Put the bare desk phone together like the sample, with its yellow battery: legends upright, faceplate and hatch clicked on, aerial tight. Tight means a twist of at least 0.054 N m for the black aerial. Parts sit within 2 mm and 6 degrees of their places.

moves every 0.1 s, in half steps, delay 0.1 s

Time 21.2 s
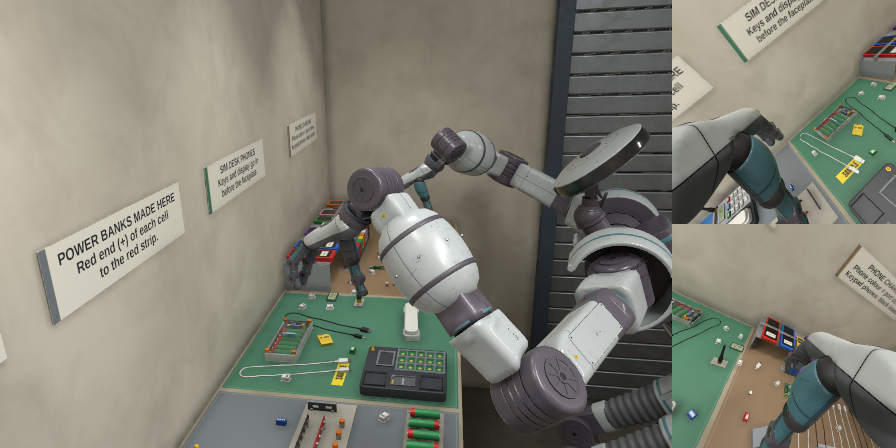C518 R555628664499600500410499543119t521486652i530630654m506630655e653612733 L492618510500600500591500458119t521514652i530370654m506370654e577638439

hold
R500494500e494512500 L500494500
R500482498e483522496 L502482500e491500510
R500468498e477520492 L502468500e486494515
R500456500e474514489 L500458500500500500500e483486518
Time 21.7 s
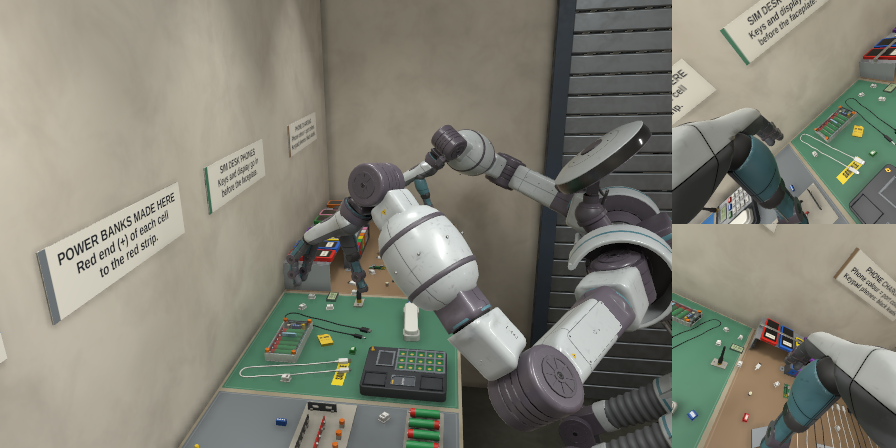C518 R555625663499600500409499542119t521486652i530630654m506630655e651614732 L493615510499600500591501458119t521514652i530370654m506370654e576638440

R500454500e474506487 L500452498e480482522
R500456500502500500500e482496489 L502456500e485480519
R500460498e486490488 L500458500e490474514
R500456498e488486489 L500456500e493468511
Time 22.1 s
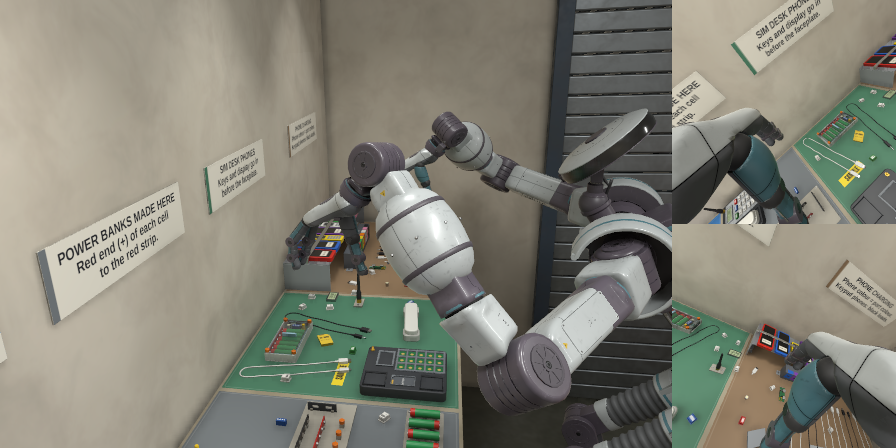C518 R555615664499600500409499543119t521486652i530630654m506630655e646615730 L493605510499600501591501458119t521514652i530370654m506370654e573634444

R500456500500500500500e488484489 L500456500e493466511
R500460500e488484489 L500460500e496468509
R500462500e490484489 L500460500e496468507
R500464500e488486489 L500462500e496470509
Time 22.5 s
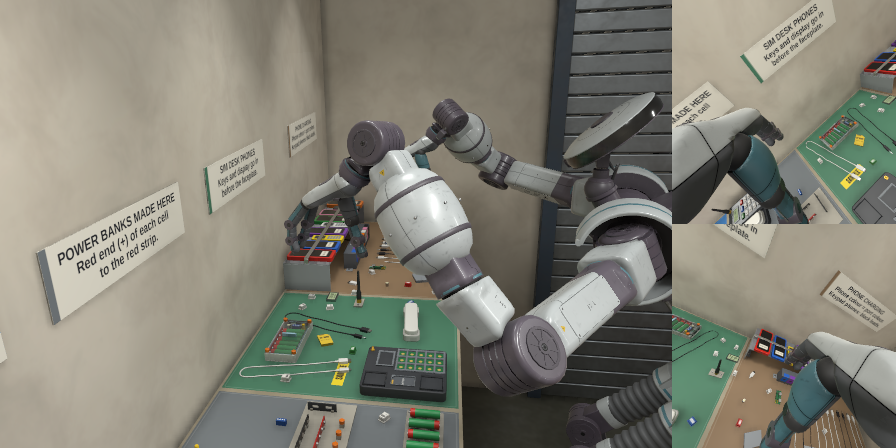C518 R555606664499600500410499543119t521486652i530630654m506630655e644612727 L493596510499600501591501458119t521514652i530370654m506370654e571627447

R500466500e487488486 L500466502e495474511
R498468500e487490486 L498468501e498472508
R498478500e487500485 L498478501e501476504
R498492500500500498500e485516486 Le498492508
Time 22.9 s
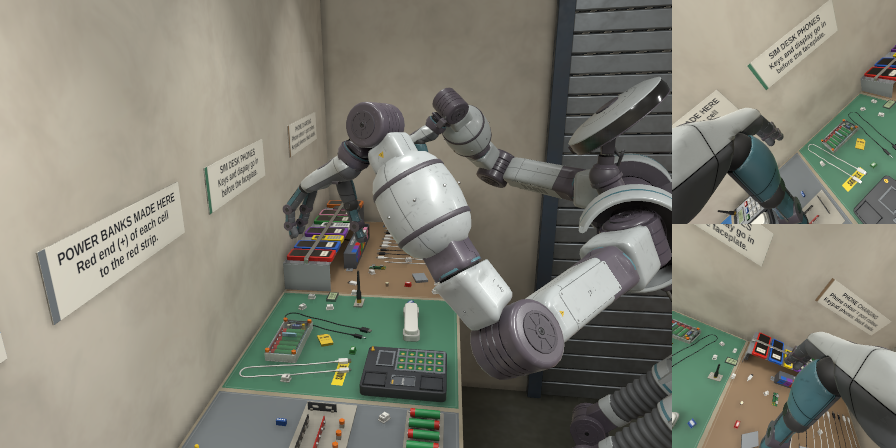C518 R555598664499600500410499543119t521486652i530630654m506630655e641609725 L492588510499600500591501458119t521514652i530370654m506370654e571620449

R498502500e490516491 L498500500
hold
hold
hold
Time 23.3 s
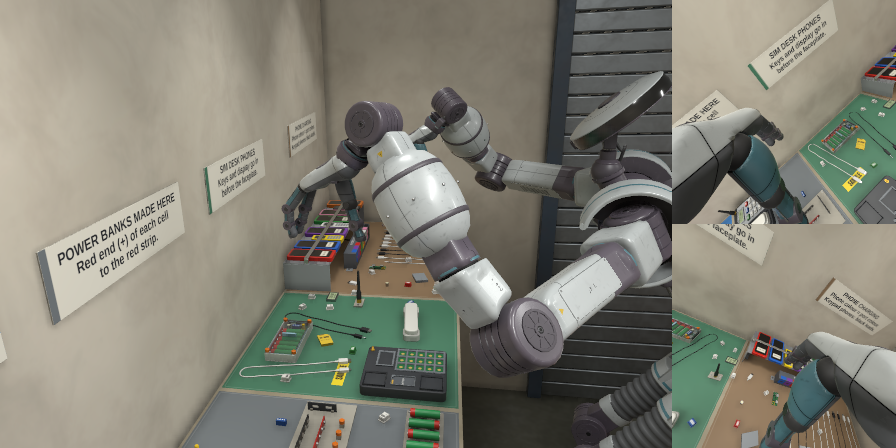C518 R555599664500600500410500543119t521486652i530630654m506630655e639612723 L492588510500600500591500458119t521514652i530370654m506370654e570619449

L502498500
Li499500500m500505500
Li497500500m500529496
Li494500499m501561476
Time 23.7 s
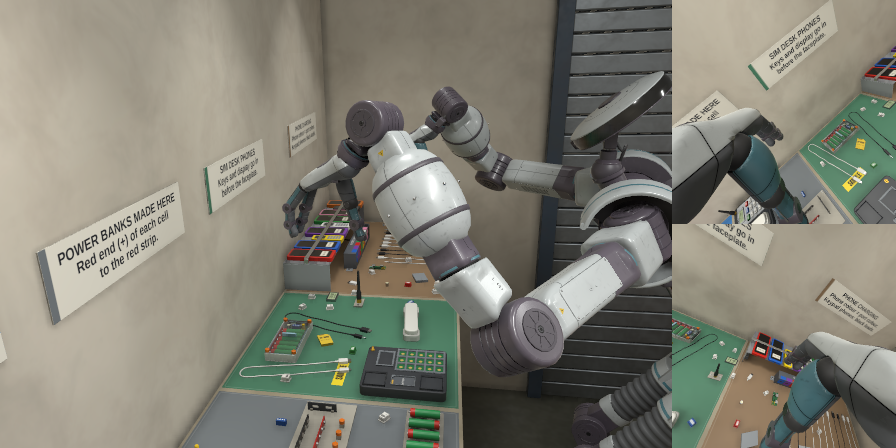C518 R555598664500600500410499543119t521486652i530630654m506630655e639612723 L492588510499600500591501458119t521514652i529370654m506373654e570619449

Li493500499m502564452
Lm502543447
Lm502518466
Lm501505487
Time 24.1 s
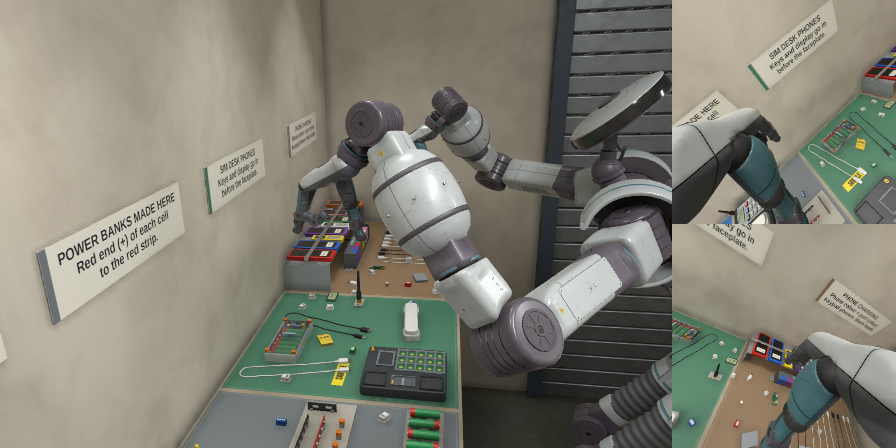C518 R555598664500600500410499543119t521486652i530630654m506630655e639612723 L492588510499600500591501458087t522514652i522371653m508442604e570619449

Lm500503493
hold
hold
hold
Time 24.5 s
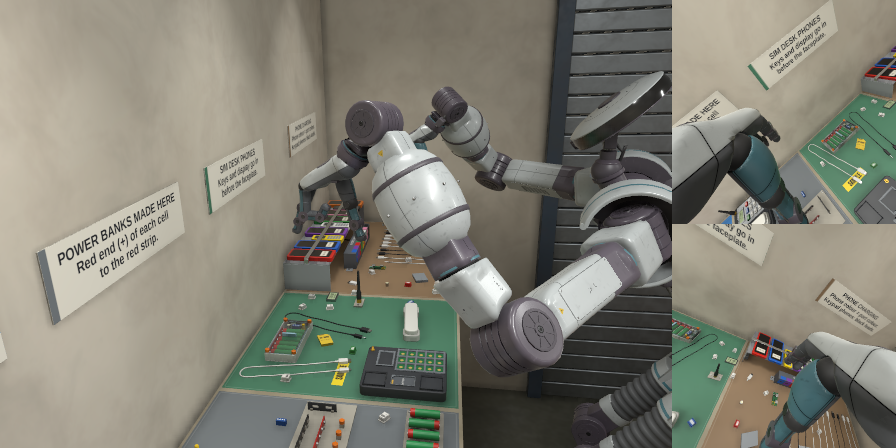C518 R555598664500600500410499543119t521486652i530630654m506630655e639611723 L492588510499600500591501458085t522514652i522370653m508446593e570619449

hold
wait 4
L496516526500498500500t500497501i499511502e503490495
L491536553t500493501i500514502e500498500
L489556580500496500500t500490501i500516501e487516517
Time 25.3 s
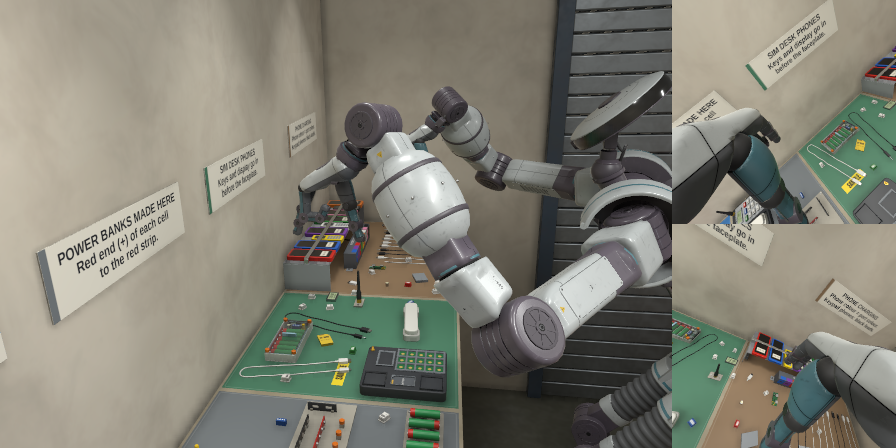C518 R555598663500600500410499543119t521486652i530630654m506630655e639611723 L491592516500600500591500459078t522511653i521379654m508446593e571619449

L484570599500494500500t500489500i500512500e478530532
L482576607500492500500t500490500i500511500
L484576607500492500500t500490500i500510496
R500498500 L484574607500494500500t500489500i501511490
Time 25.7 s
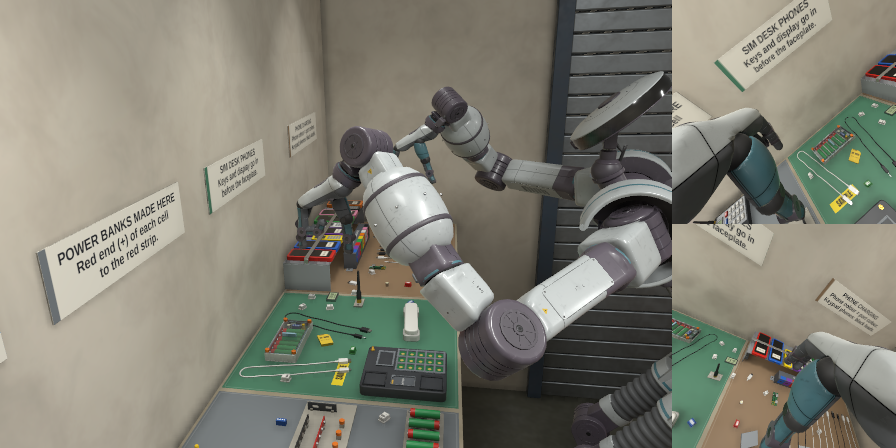C518 R555598664500600500410499543119t521486652i530630654m506630655e639611723 L488606535500600500593500464060t522499653i522393654m508446593e566624455

L484572607500494500500t500490499i502510485
L484574605500494500500t500489494i502509485
L484576607501494502500t501488486i502509490
L484576607501494502500t502489481i501504495
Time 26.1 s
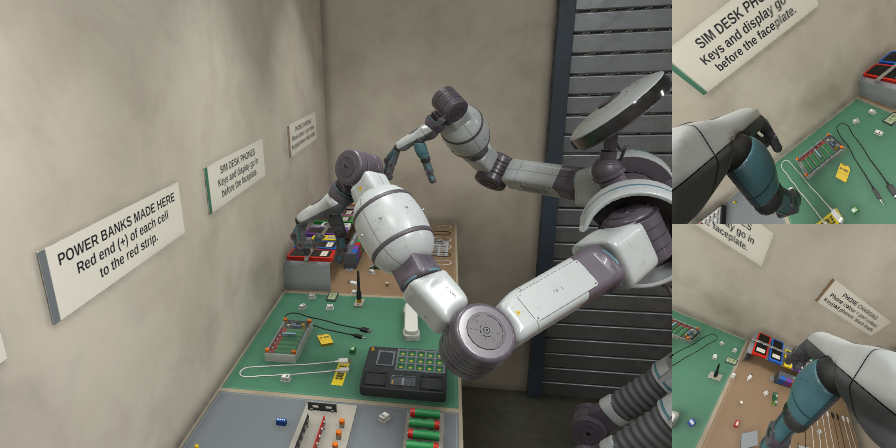C518 R555598664500600500410499543119t521486652i530630654m506630655e639611723 L484624562500600500595500469036t522483648i524408636m508446593e558635473

L484574607500494500500t502492486i501503499
L484574605500492500500i500502500
L484574605500492502500t500497498e482532574
L484574605500494502500t500497499e484530574
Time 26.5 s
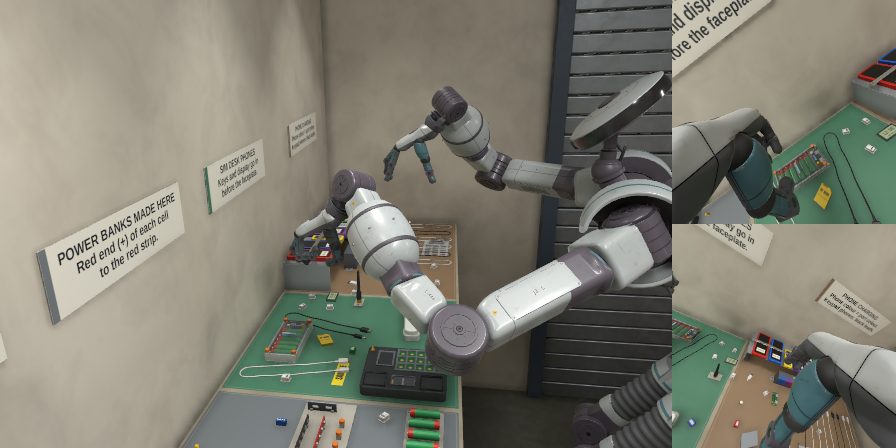C518 R555598664500600500410499543119t521486652i530630654m506630655e639611723 L481638582501600500596499473026t524475634i525412635m508446593e554641486

L484574607501494502500e487530579
L484574607t500497500
L484574607i500502499m500500499
L484576605t500499500i500501500
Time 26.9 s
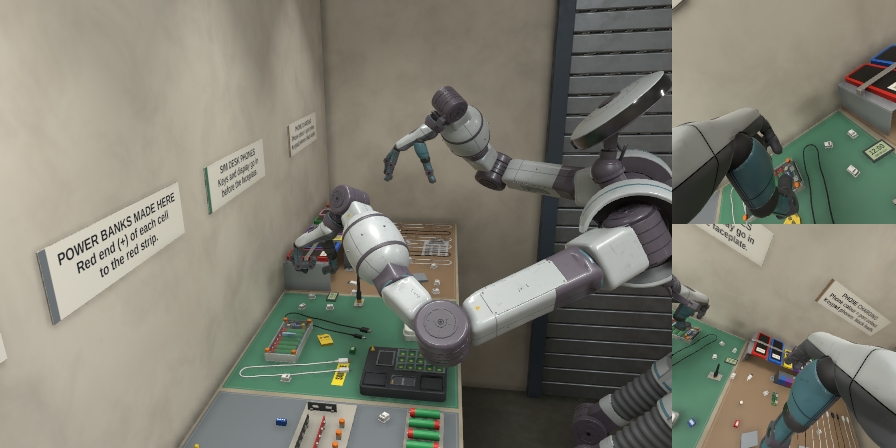C518 R555598664500600500410499543119t521486652i530630654m506630655e639611723 L478657609501600500597499477022t524472633i525413635m508446593e551649508

L482576605t500499500i500502500e502534593
L482574605i500499501
L484574605i500499500
L485566595
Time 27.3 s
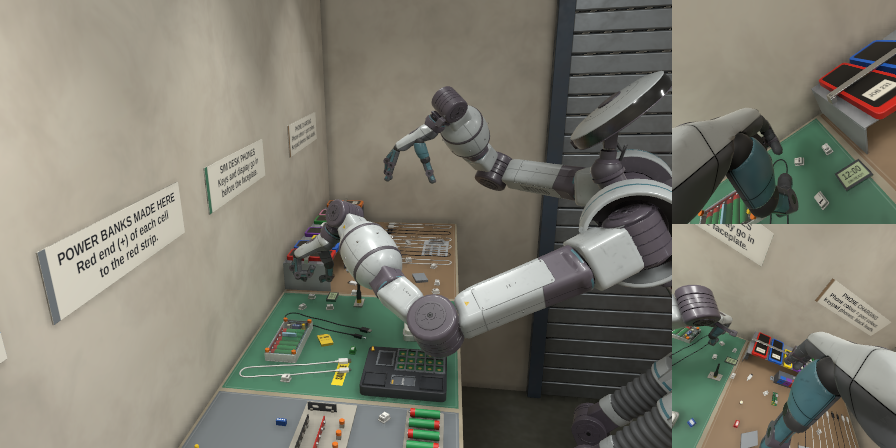C518 R555598664500600501410499543119t521486652i530630654m506630655e639611723 L475671629501600500597499476021t524471633i525413635m508446592e551654524

L486556581
L489542559
L492530539
L495516519
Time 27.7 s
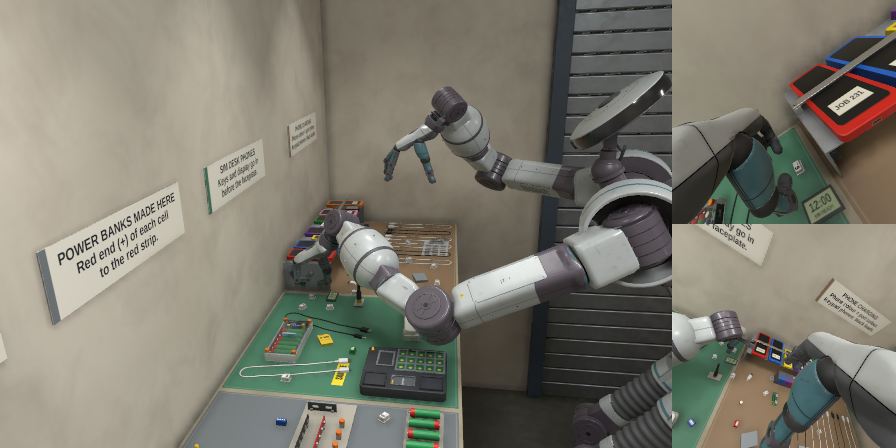C518 R555598664500600500410499543119t521486652i530630654m506630655e639611723 L473682645500600500597499476021t524471633i525413635m508446592e553656540

L497504503500500500500
hold
hold
hold
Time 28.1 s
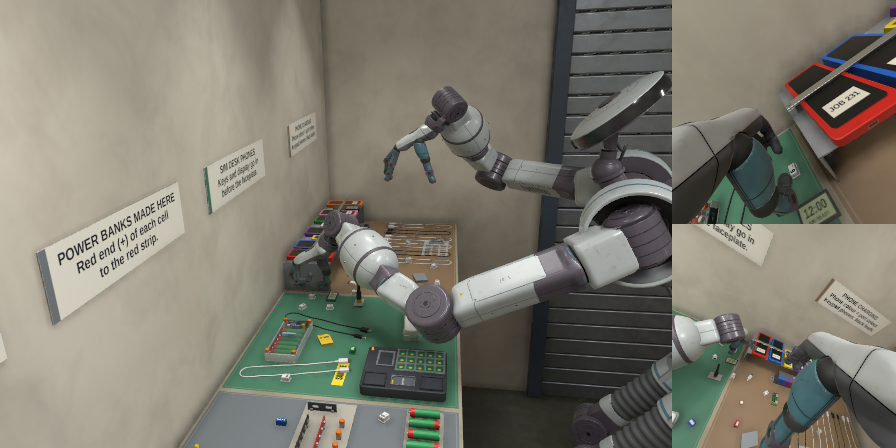C518 R555598664500600500410499543119t521486652i530630654m506630655e639611723 L472683647500600500597499476021t524471633i525413635m508446592e553656543

L498504501
L498510501
L498512500
L498512500
L496510499502498500500
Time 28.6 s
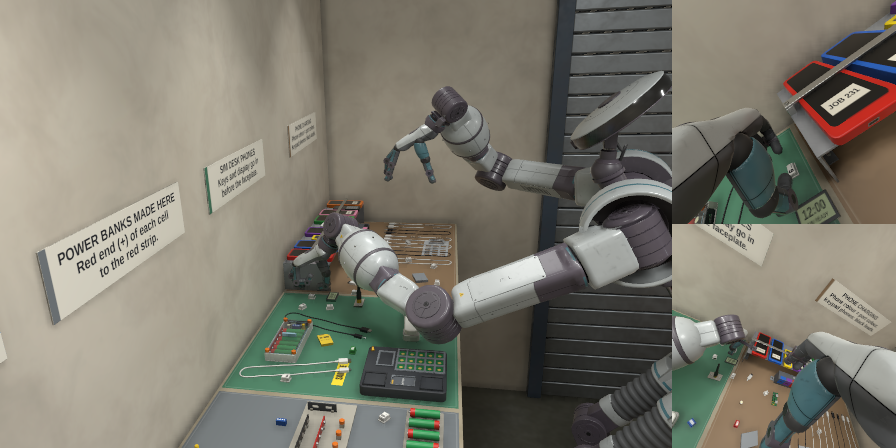C518 R555598664500600500410499543119t521486652i530630654m506630655e639611723 L472685647500600500597500476021t524471633i525413635m508446592e554657543

L498510500
L496510499
L496510501500500502500
L498512501
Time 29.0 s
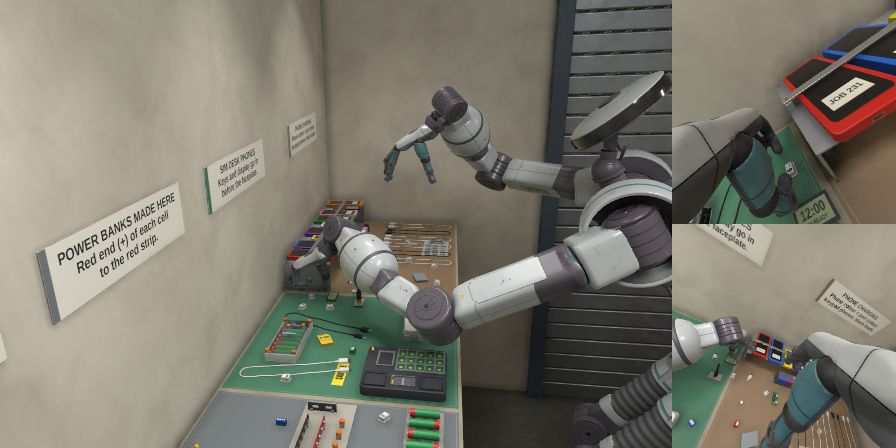C518 R555598664500600500410499543119t521486652i530630654m506630655e639611723 L471687647500600500597500477021t524471633i525413635m508446592e554658543

L498512500
L498510500
L500510500
L500512500
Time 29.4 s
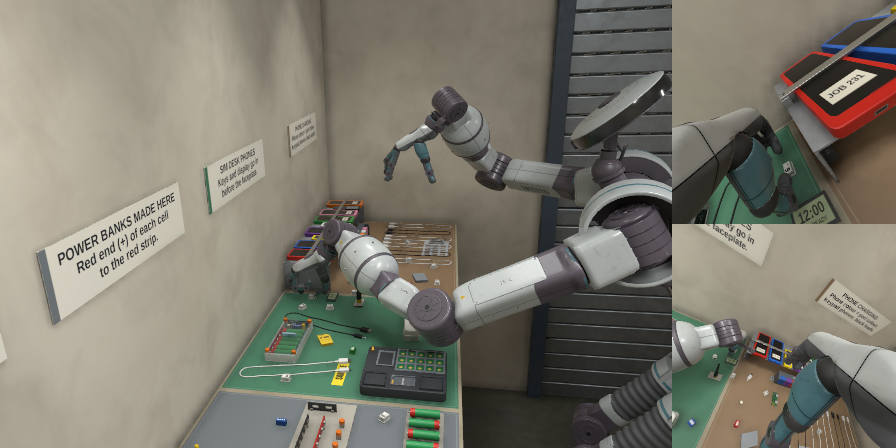C518 R555598664500600500410499543119t521486652i530630654m506630655e639611723 L470690647500600500597501477021t524471633i525413635m508446592e555659543

L500512500
L500512500e499498498
L500510500
L500506500
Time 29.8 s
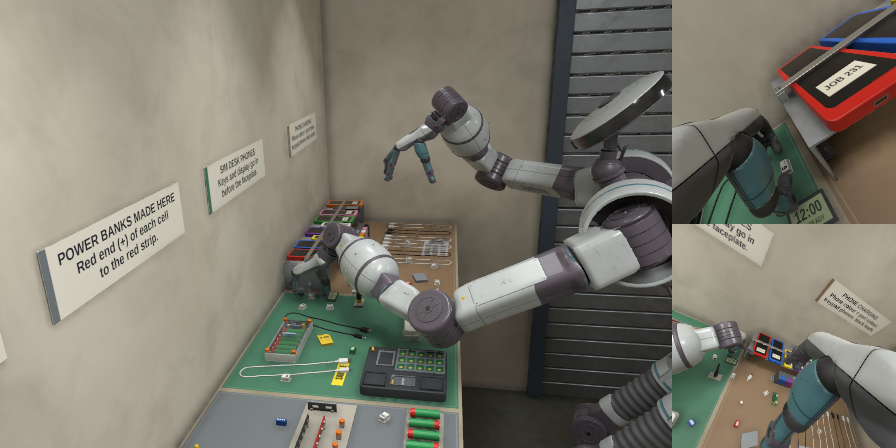C518 R555598664500600500410499543119t521486652i530630654m506630655e639611723 L470693647500600500597500477021t524471633i525413635m508446592e555659543

hold
L500504500
L500504500
L500504500
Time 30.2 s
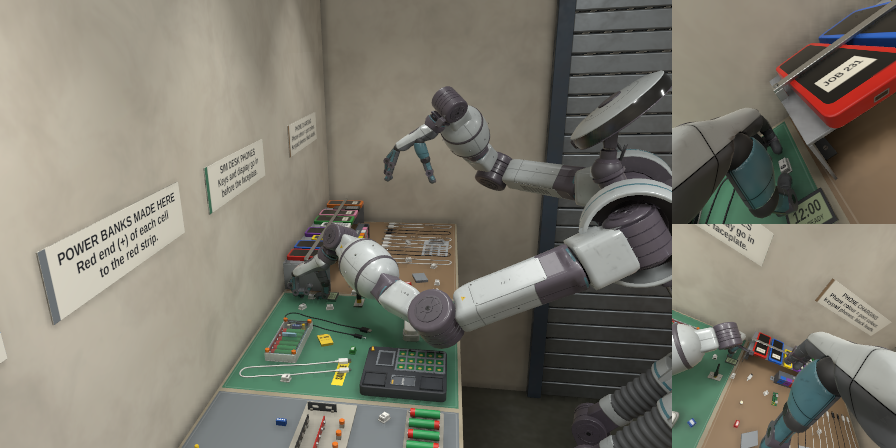C518 R555598664500600500410499543119t521486652i530630654m506630655e639611723 L470693647500600500597500477021t524471633i525413635m508446592e555660543

L500500500
hold
hold
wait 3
L506496501t500498500i500502500
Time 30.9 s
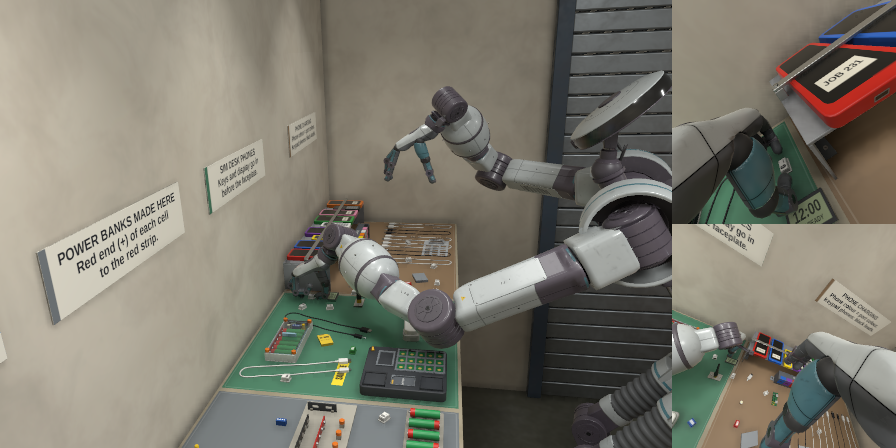C518 R555598664500600500410499543119t521486652i530630654m506630655e639611723 L470693647500600500597500477021t524471633i525413635m508446592e555660543

L510490502500498500500t500495500i500505500
hold
L502496500i501505500
L500500500t500498500i501505500
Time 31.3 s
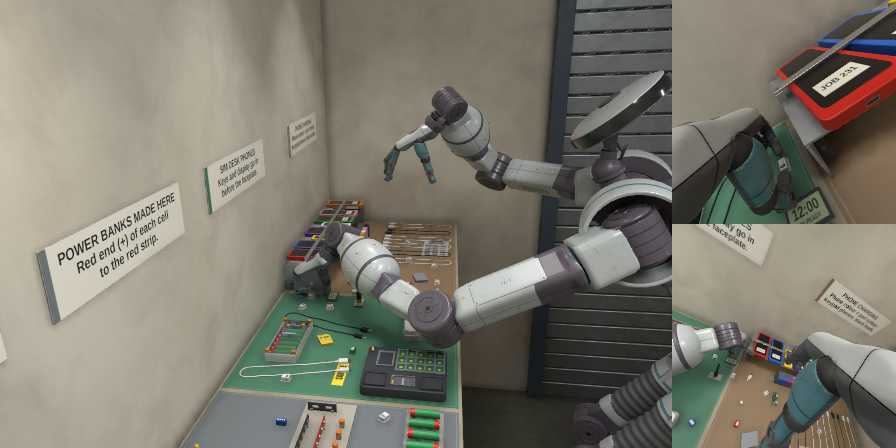C518 R555598664500600500410499543119t521486652i530630654m506630655e639611723 L472692647500600500598500478014t524466633i526417635m508446592e555660543

Li501505500
Lt500498500i500505500
Lt500497500i500505500
Lt500497500i500505500
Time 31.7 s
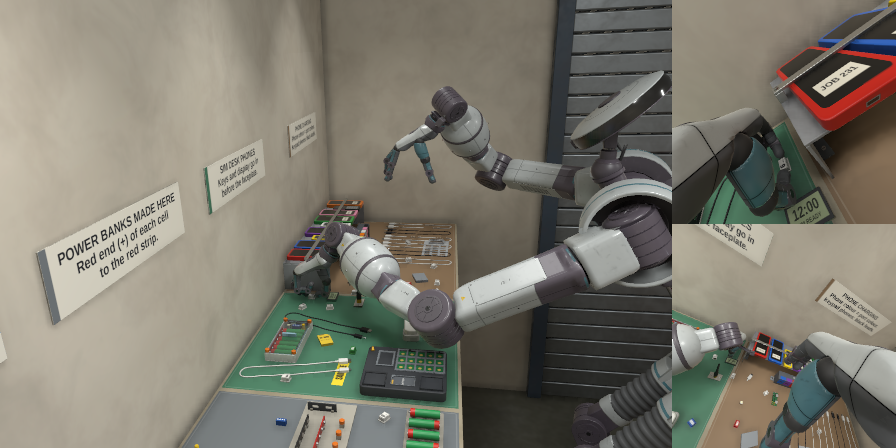C518 R555598664500600500410499543119t521486652i530630654m506630655e639611723 L472692647500600500598500478010t524465633i526423635m508446592e555660543

Lt500497500i501505500
Lt500497500i501505500
Lt500496500i501505500
Lt500499499i500501499
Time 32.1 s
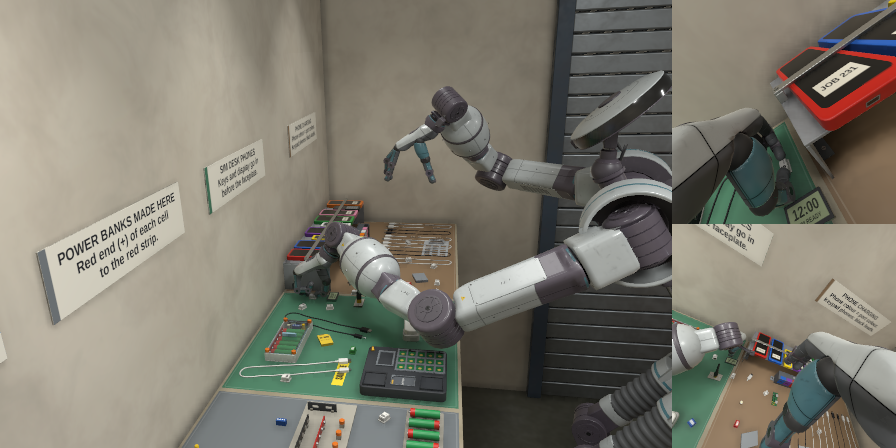C518 R555598664500600500410499543119t521486652i530630654m506630655e639611723 L472692647500600500598500478005t524462634i527427636m508446592e555660543

Lt500497498i500503498m501500498
Lt501496497m501500496
Lt501495498i501505498
Lm500500496
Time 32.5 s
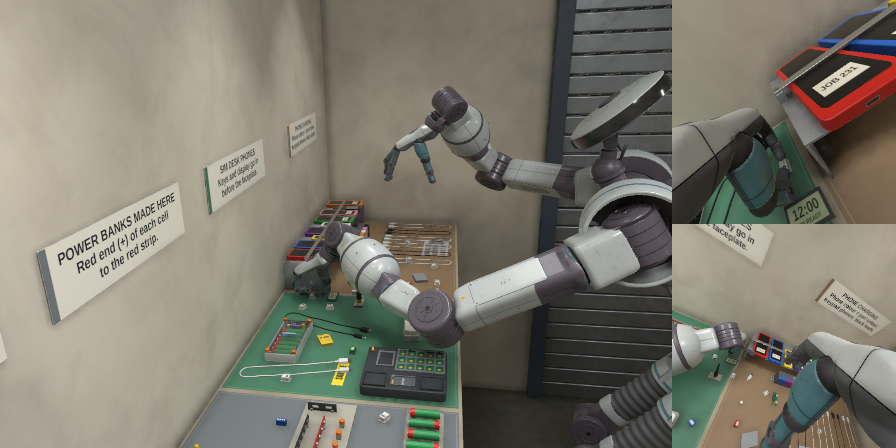C518 R555598664500600500410499543119t521486652i530630654m506630655e639611723 L472692647500600500598500478005t524462633i527427636m509446590e555660543

Lm500500496
L500498500m500500496
L500486500
L503472497500504500500m500500496
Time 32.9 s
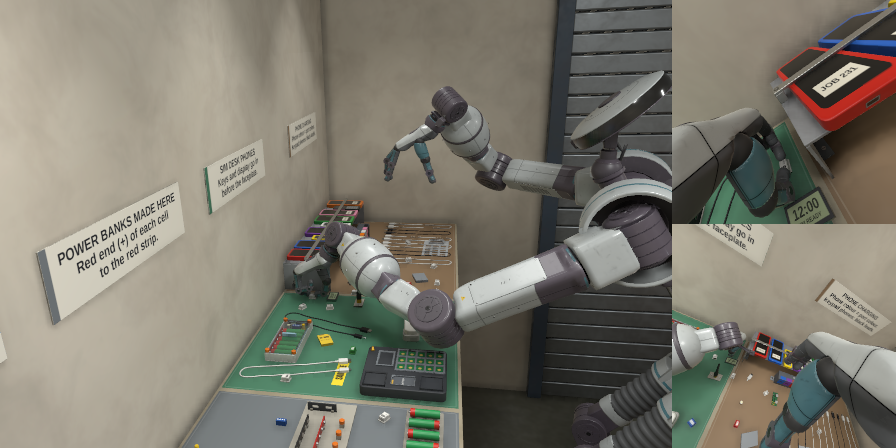C518 R555598664500600500410499543119t521486652i530630654m506630655e639611723 L472691647500600500598500478005t524462633i527428636m509446585e555659543

L513458483500514500500
L529448460500526500500
L551446428500546498500m500499497
L569452404500564498500e502500358
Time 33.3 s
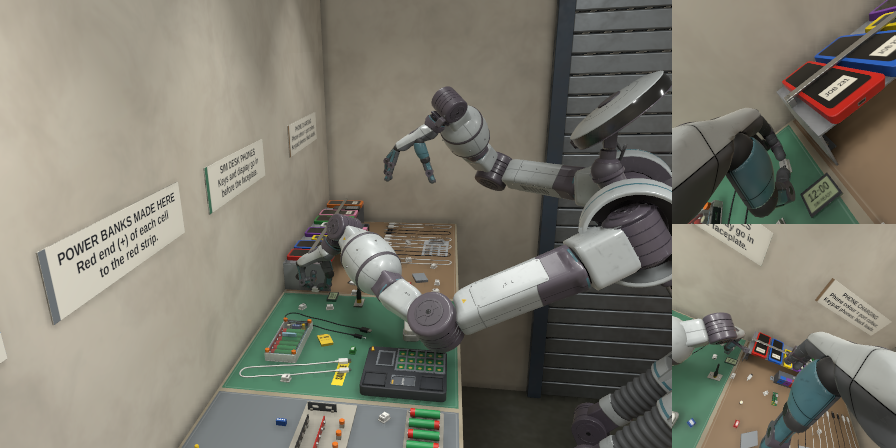C518 R555598664500600500410499543119t521486652i530630654m506630655e639611723 L476682641499600500593501464005t524462633i527428636m509446582e554659536

L576464391500572498500e509496346
L579476388501574496500
L581488390501574494500
L579492390501576496500
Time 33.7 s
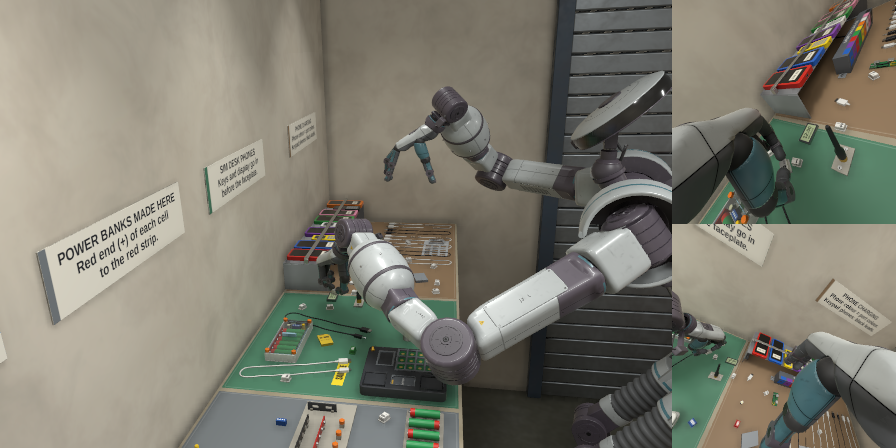C518 R555598663499600500410499543119t521486652i530630654m506630655e639611723 L493675618498600500562501422005t524462634i527428636m509445579e556659504

L579496388499576496500
L581498388499574496500
L581500388500574494500
L581500388500566494500
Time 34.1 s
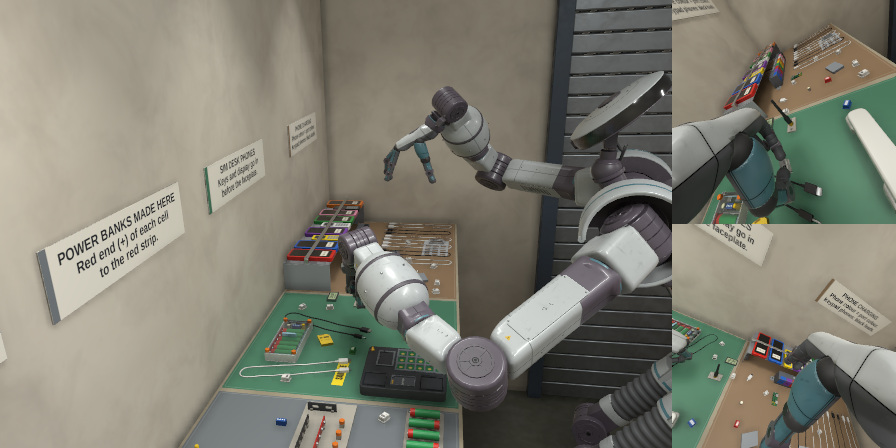C518 R555598664499600500410499543119t521486652i530630654m506630655e639611723 L510675594498600500511500401005t524462633i527428636m509445579e563656479

L579500388499544496500
L581504388499522496500e562462390
L581504388499510496500e575444379
L578506392
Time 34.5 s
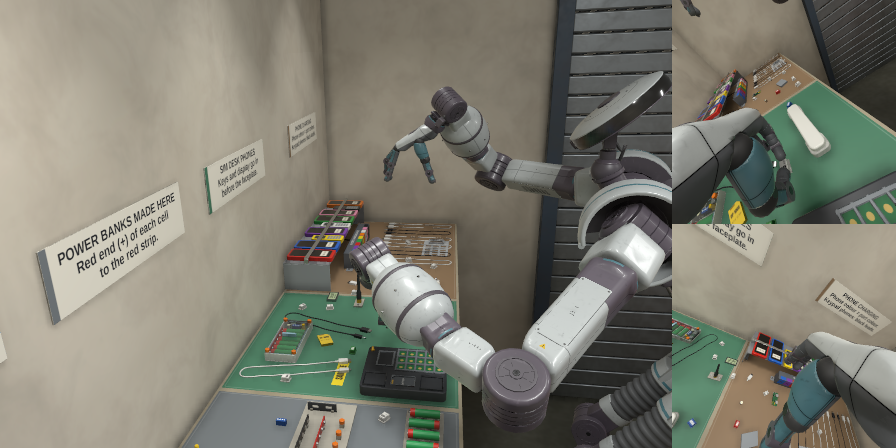C518 R555598664500600500410500543119t521486652i530630654m506630655e639611723 L528675570499600500483500402005t524462633i527428636m509445579e575650457

L572512402
L561518420
L544516441
L528512462
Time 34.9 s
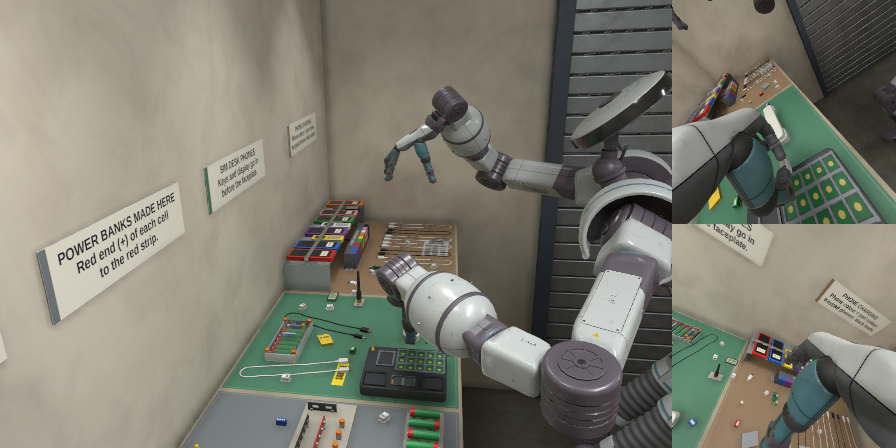C518 R555598664499600500410499543119t521486652i530630654m506630655e639611723 L542678551499600500482499402005t524462633i527428636m509445579e591634433

L513506481
hold
hold
L501514502500496498500
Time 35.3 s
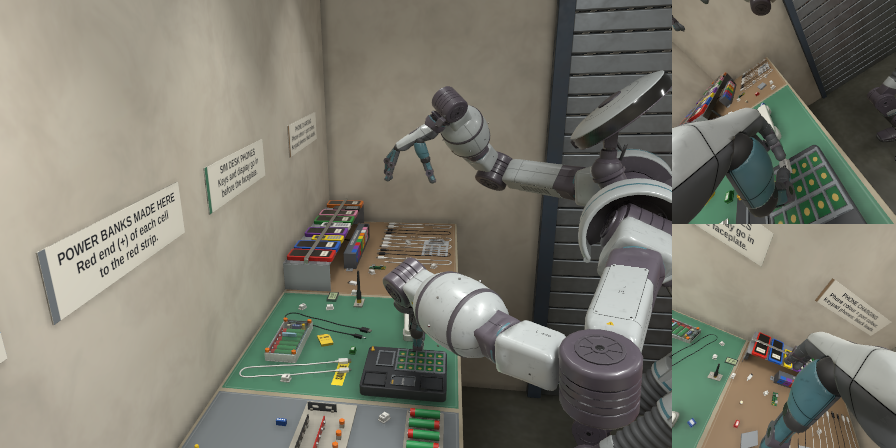C518 R555598664500600500410499543119t521486652i530630654m506630655e639611723 L544679547500600500482500402005t524462633i527428636m509445579e596625428

L503528503500494500500
L504528501
L502518500
L500512500
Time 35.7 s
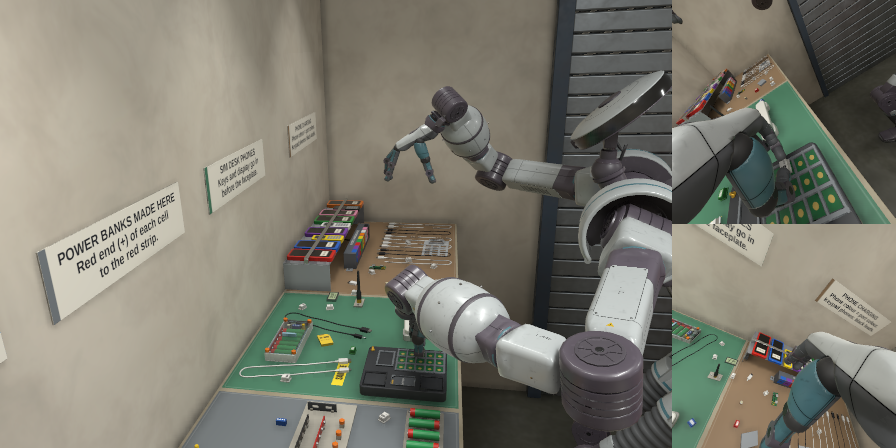C518 R555598664500600500410499543119t521486652i530630654m506630655e639611723 L545684547500600500484500401005t524462633i527428636m509445579e597626428

L498508500
hold
L500502500
hold
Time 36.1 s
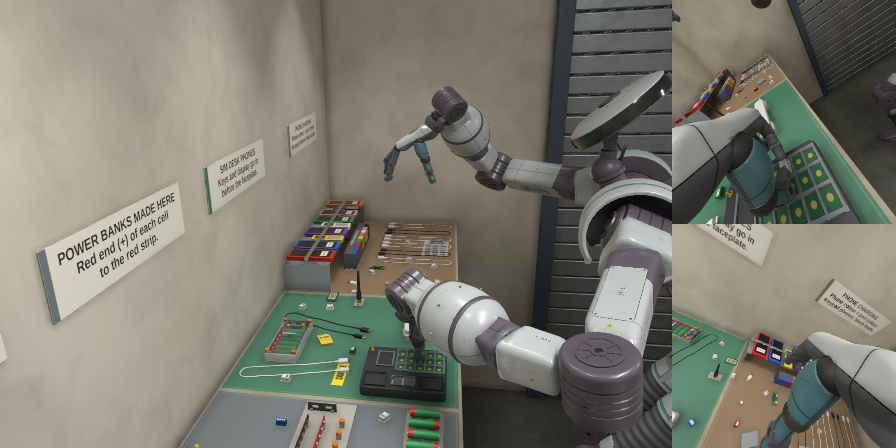C518 R555598664500600500410499543119t521486652i530630654m506630655e639611723 L545685547500600500484500401005t524462633i527428636m509445579e597627428

hold
Lt501496499m500499499
Lt500499500i500501500m500500499
Lt500501500i500499500m500501500
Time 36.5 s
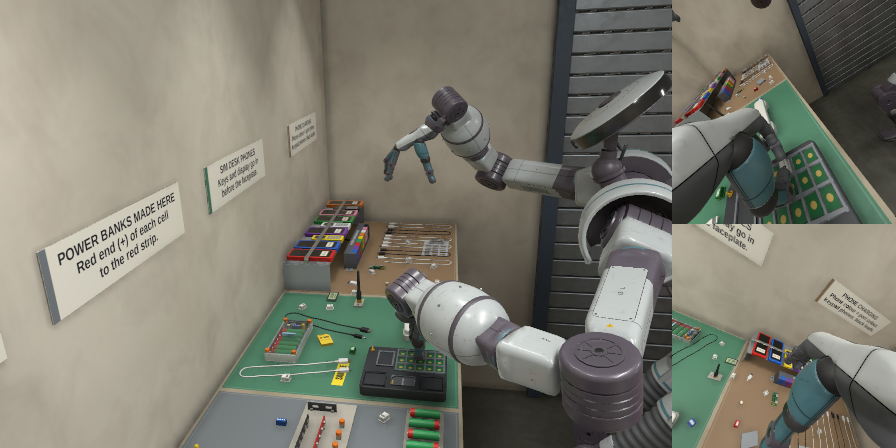C518 R555598664500600500410499543119t521486652i530630654m506630655e639611723 L545685547500600500484500401006t524462634i527428636m509444579e597627428

Lm500501501
Lt500501500i500498500
Lt500502500
Lt500504500i500497500
Lt500503500i499495500m500500503
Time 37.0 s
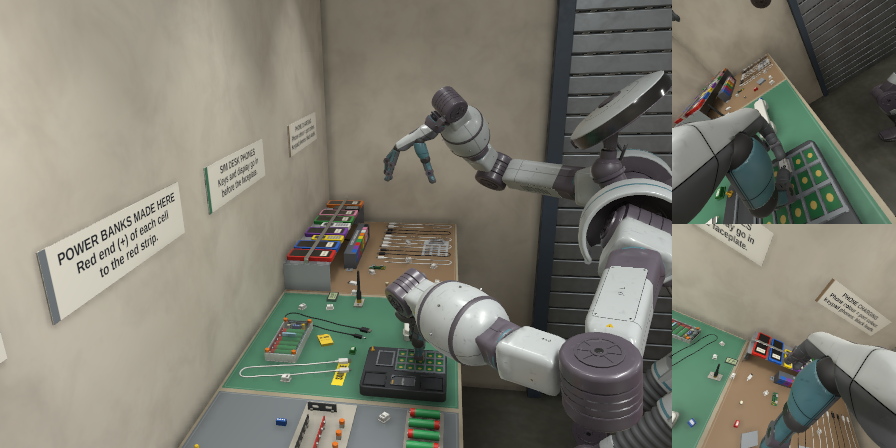C518 R555598664500600500410499543119t521486652i530630654m506630655e639611723 L545685547500600500484500401008t524464634i527426636m509445580e597627428

Lt500500499m500500507
Lt500498500m500500507
Lt500497500m500500508
Lm500500507
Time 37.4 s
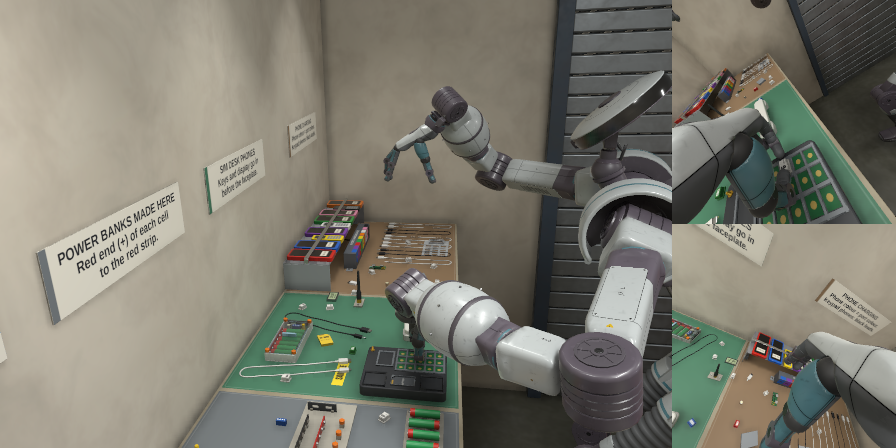C518 R555598664500600500410499543119t521486652i530630654m506630655e639611723 L545685547500600500484500401011t524464633i526421636m509446587e597627428

L500498500
L500488500
L500474500
L500456500
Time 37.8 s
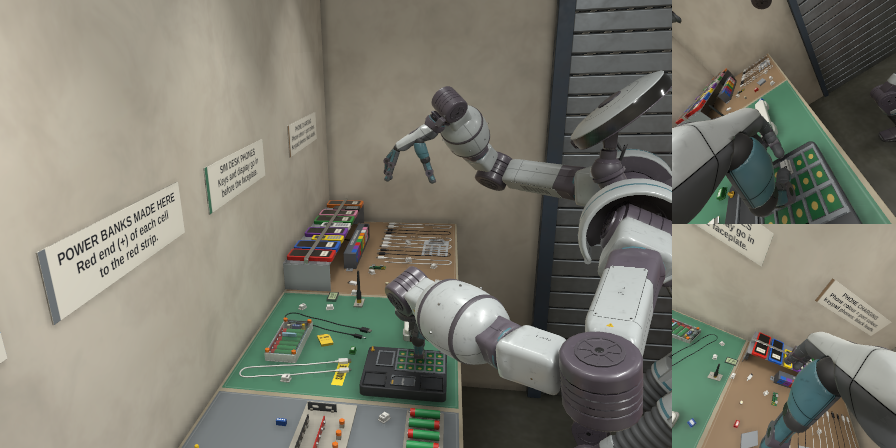C518 R555598664500600500410499543119t521486652i530630654m506630655e639611723 L545682547500600500484500401009t524463633i526421636m509446592e597626428

L500448500
L500464500
hold
hold
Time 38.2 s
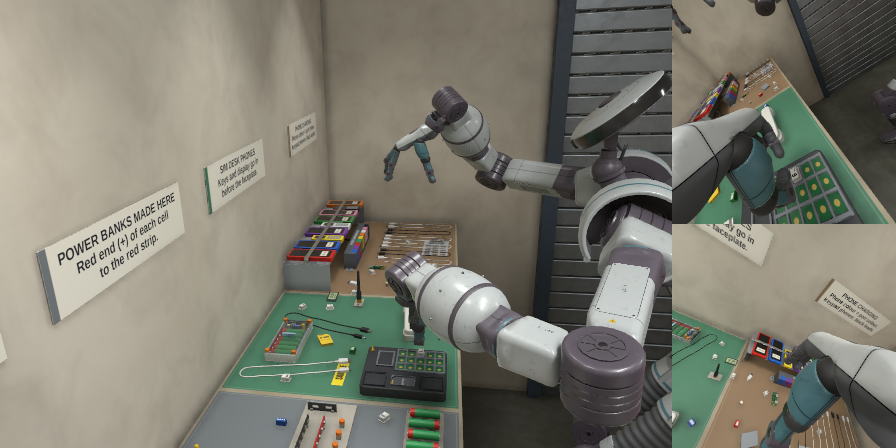C518 R555598664499600500410499543119t521486652i530630654m506630655e639611723 L545675547500600500484500401009t524463633i526421636m509446592e596624428

hold
L500500500
Lt500503505i498494506
Lt500517515i496479516
Lt501533520i496461518
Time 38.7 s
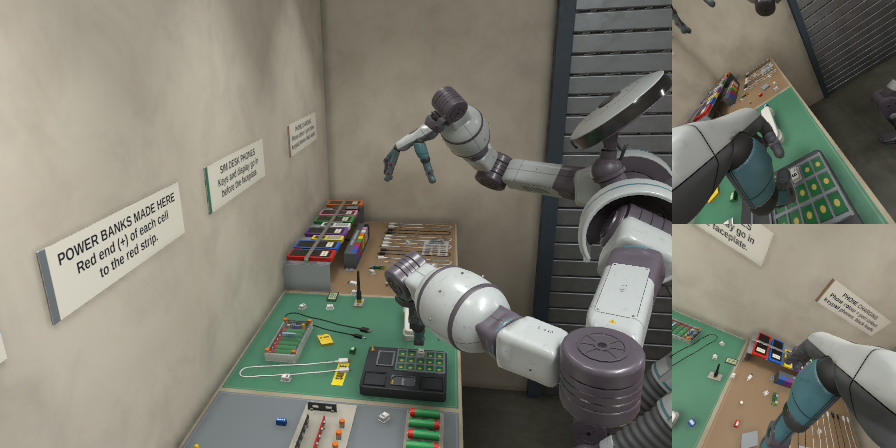C518 R555598664500600500410499543119t521486652i530630654m506630655e639611723 L545675547500600500484500401012t524465636i525418639m509446592e596624428

Lt499542514i498461511
Lt499535505i499471501
Lt497520498
Lt498509498
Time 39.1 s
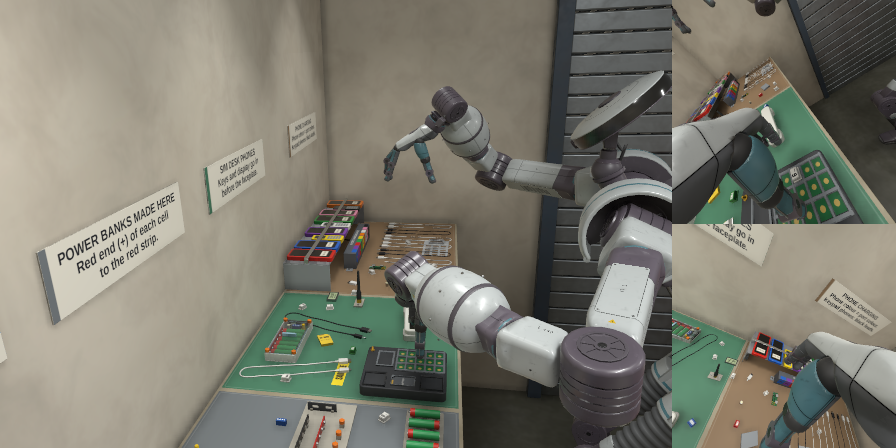C518 R555598664500600500410499543119t521486652i530630654m506630655e639611723 L545675547500600500484500401074t524505654i522375654m509446592e596624428

hold
hold
hold
hold
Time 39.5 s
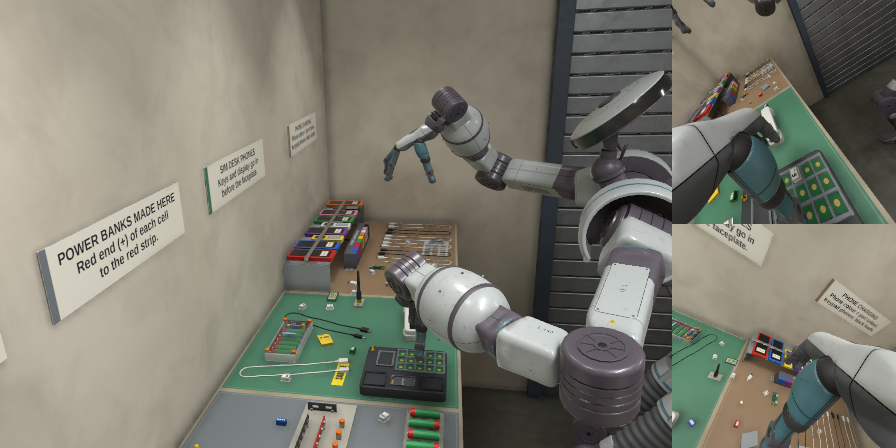C518 R555598664500600500410499543119t521486652i530630654m506630655e639611723 L545675547500600500484500401085t522514652i521372653m509446592e596624428

L472496514t500497501i500503501
L439494530t500494501i500506501e455576549
L406496547t500491501i500509501e431594578
L385496558500496500500t500489501i500510501e420588598
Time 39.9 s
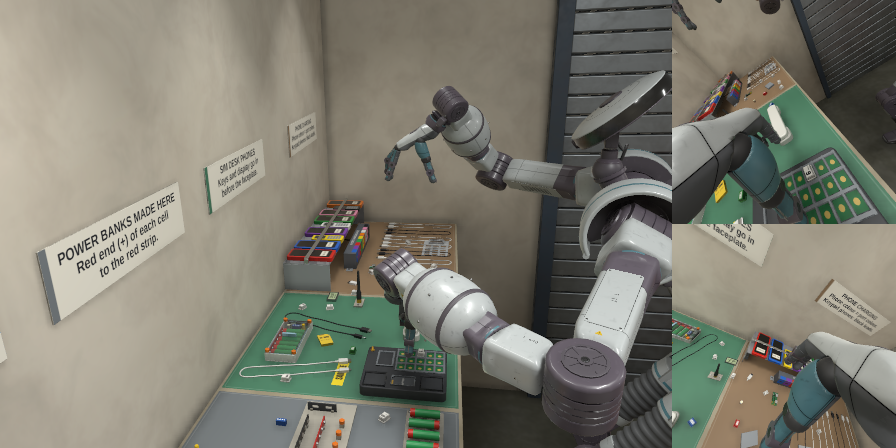C518 R555598664499600501410499543119t521486652i530630654m506630655e639611723 L536674551500600500484500401078t522510653i521377654m509446592e592632433

L377500562500484500500t499489500i500510500e424570601
L379504563498472501500t499489500i500511500e434548593
L380508561500466502500t500489500i500511500e439536588
L382512561500464502500t500489500i500510500e446526584
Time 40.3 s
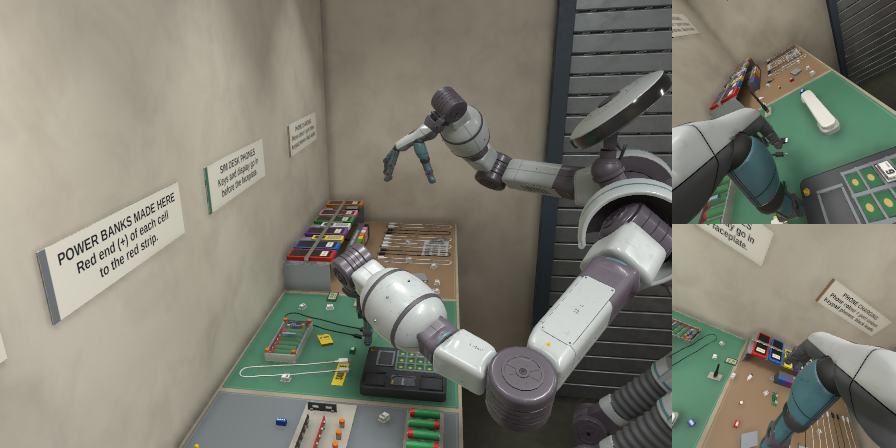C518 R555598664500600501410499543119t521486652i530630654m506630655e639611723 L510674565502600500498500400058t521496653i521390655m509446592e576648454

L392522554499466504500t500490500i500505500
L408526545499472504500t500497500i500504500
L434530533501478504500t500497500i500503500
L455524522501486504500t501500500i500502500
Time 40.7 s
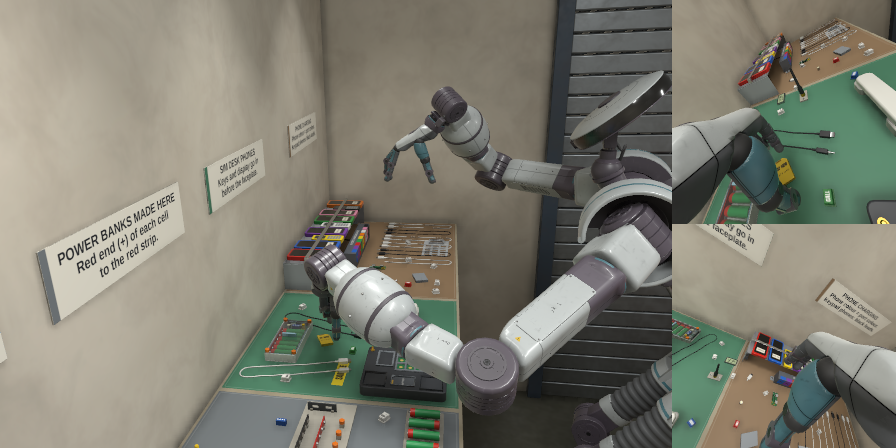C518 R555598664500600500410499543119t521486652i530630654m506630655e639611723 L489679576503600500521499402045t521487653i521397655m509446592e566653471

L477514509499492504500t500495500i500505500m500500498
Lt500499500i500501500m499500501
Lt500498500i500502500m500500501
Li500499500
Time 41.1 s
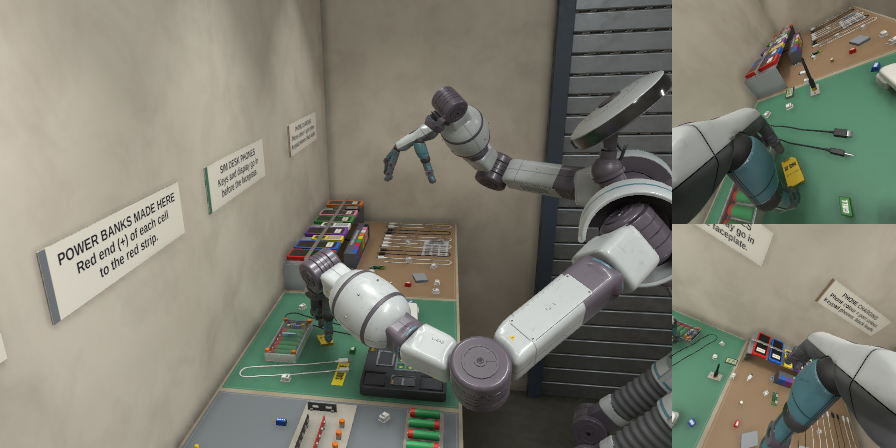C518 R555598664500600500410499543119t521486652i530630654m506630655e639611723 L484682578501600500526499403041t522484653i521401655m508446592e564654476

Li500499500
L500504502
L499508504502500500500
L500512506
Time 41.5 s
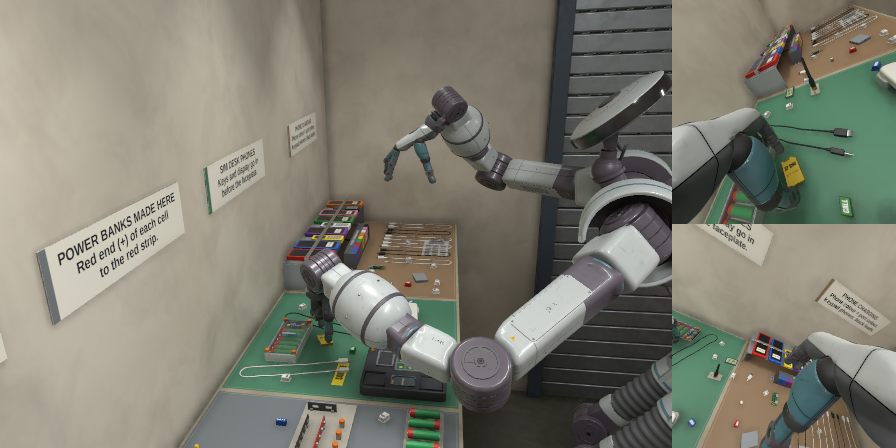C518 R555598664500600500410499543119t521486652i530630654m506630655e639611723 L484683578501600500526500403041t522484653i521400655m509446593e564655475

L501512504
L499510504500500502500
L499510504
L500510502
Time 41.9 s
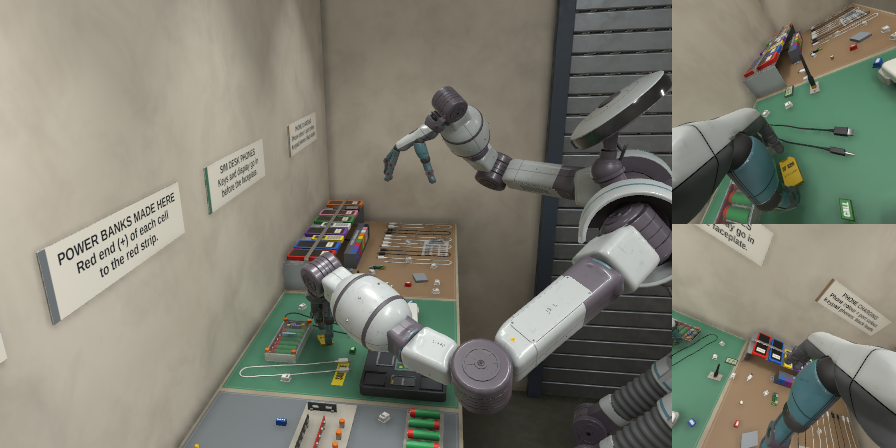C518 R555598664500600500410499543119t521486652i530630654m506630655e639611723 L484685579500600500526500403041t522484653i521400655m509446593e565656476

L500510500
L500510500
L500510500
L500508500
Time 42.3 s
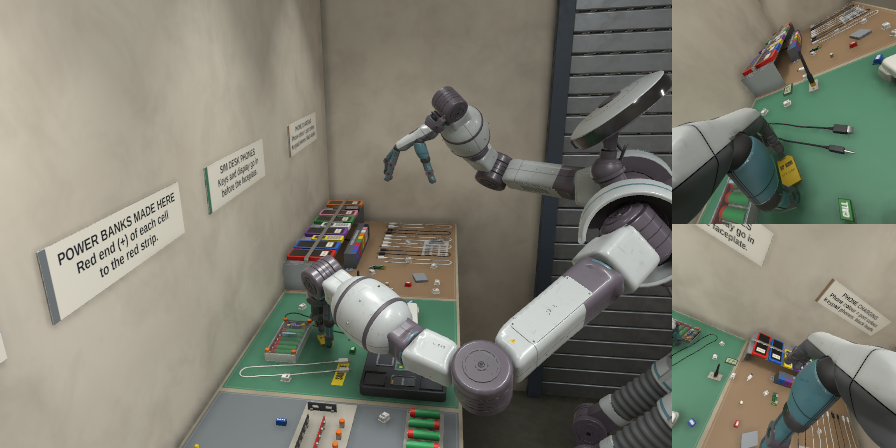C518 R555598664500600500410499543119t521486652i530630654m506630655e639611723 L484687579500600500526500403041t522484653i521400655m509446593e565657476

L500506500
L500504500
L500504500
L500504500
